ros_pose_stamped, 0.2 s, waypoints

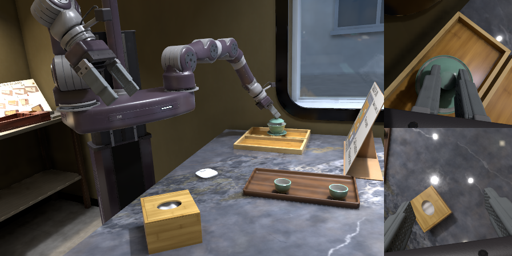R 417 -178 417, 43 39 -81, 67 -74 0, 94. L -27 808 120, 32 53 -79, 86 -51 0, 22. Base. Camera 1040 -410 503, -81 52 -26, 56 83 -8
right_pose: {position: {x: 0.4166, y: -0.1780, z: 0.4171}, orientation: {x: -0.888, y: -0.343, z: -0.284, w: 0.112}}
right_gripper: {position: 0.0940}
left_pose: {position: {x: -0.0272, y: 0.8085, z: 0.1201}, orientation: {x: -0.822, y: -0.466, z: -0.286, w: 0.159}}
left_gripper: {position: 0.0225}
base: {forward: 0.0000, left: 0.0000, turn_left: 0.000}

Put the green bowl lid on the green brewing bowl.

right_pose: {position: {x: 0.4163, y: -0.1776, z: 0.4173}, orientation: {x: -0.888, y: -0.343, z: -0.285, w: 0.112}}
left_pose: {position: {x: -0.0261, y: 0.8083, z: 0.1046}, orientation: {x: -0.822, y: -0.466, z: -0.286, w: 0.160}}
left_gripper: {position: 0.0128}
base: {forward: -0.0001, left: 0.0001, turn_left: 0.000}
